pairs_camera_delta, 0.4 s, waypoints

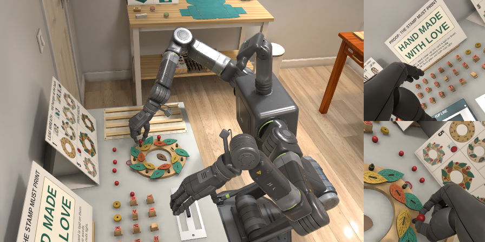R -180 83 1541, -5 79 61, -83 30 -47, 5, tips 15 31 124, 16 60 125, 6 44 69, -10 41 62, -21 40 56. L 37 226 991, -6 78 62, 98 -6 17, 96, tips 15 12 123, 21 -106 124, 4 -106 125, -13 -107 122, -28 -104 102. Base. Camera 1898, 3 -78 -62

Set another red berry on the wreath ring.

R: position x=+0 y=+6 z=+6 grip=-5 thumb thumb_x=+0 thumb_y=+4 thumb_z=-1 index index_x=+0 index_y=-4 index_z=-1 middle middle_x=+0 middle_y=+0 middle_z=+0 ring ring_x=+0 ring_y=+0 ring_z=+0 little little_x=+0 little_y=-1 little_z=+0 | L: position x=+0 y=+0 z=+0 | base forward=+0 left=+0 turn_left=+0.0
